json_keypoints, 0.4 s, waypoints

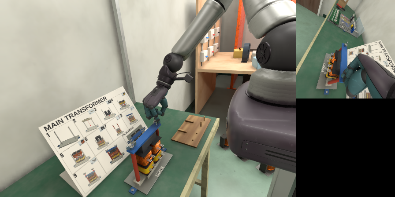R 410 23 194, 0 0 -100, 34 94 0, 0, tips 21 44 80, 18 44 123, 6 44 75, -10 40 66, -22 38 60. Base. Camera 111 462 539, 55 -73 -42, -82 -55 -12
{"arm": {"points": [410.3, 22.9, 314.3, 406.9, 13.9, 194.3, 413.7, 32.7, 194.3], "thumb": [21.2, 43.7, 80.5], "index": [17.9, 43.9, 123.1], "middle": [5.9, 43.8, 74.5], "ring": [-9.9, 40.4, 66.5], "little": [-22.3, 38.4, 59.6]}, "base": [0.0, 0.0, 0.000]}

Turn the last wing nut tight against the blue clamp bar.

{"arm": {"points": [441.3, 26.2, 314.4, 437.6, 17.3, 194.3, 444.6, 36.1, 194.4], "thumb": [21.2, 43.8, 80.5], "index": [16.6, 49.9, 125.0], "middle": [6.6, 43.9, 74.3], "ring": [-9.9, 40.4, 66.4], "little": [-22.3, 38.4, 59.5]}, "base": [-0.5, 0.1, 0.001]}
